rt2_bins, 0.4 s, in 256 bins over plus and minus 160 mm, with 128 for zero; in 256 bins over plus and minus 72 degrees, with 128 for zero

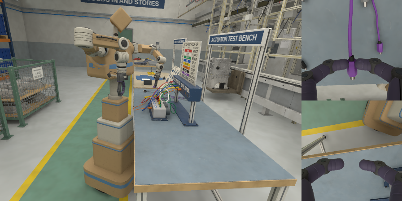R 298 -361 240, -1 0 -100, -29 96 0, 22, tips 0 -20 130, 0 19 131. L 211 450 110, -15 -2 -99, 42 -91 -4, 9, tips 0 13 129, 0 -12 130. Base. Camera 842 -1214 550, -35 88 -32, 92 39 5

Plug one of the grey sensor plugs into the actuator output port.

0 128 128 128 128 128 128 210 128 128 128 128 128 128 107 177 95 125 126 113 255 128 128 128 128 128 128 128 128 128
